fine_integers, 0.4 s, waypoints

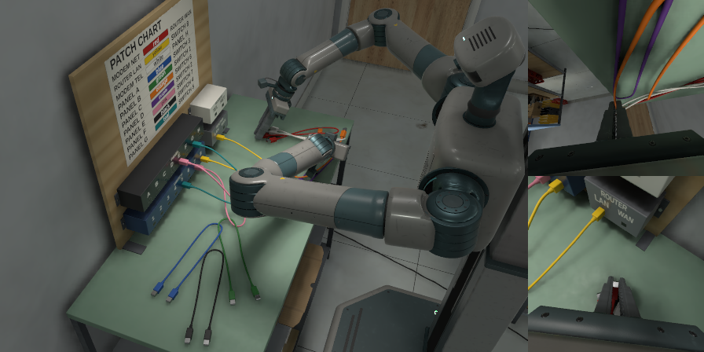R 669 -299 20, 37 20 -91, 47 -88 0, 14. L 392 -314 39, -11 -83 -54, 99 -14 0, 4. Base. Camera 211 977 1054, 24 -70 -67, -94 -34 2
66923,-29939,1974,-28787,-7210,-6412,1377,39161,-31364,3911,17437,15193,-9475,360,0,0,0

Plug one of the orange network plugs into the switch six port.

67087,-29902,1952,-28817,-7102,-6376,0,39135,-31383,3938,17438,15180,-9474,0,13,2,1
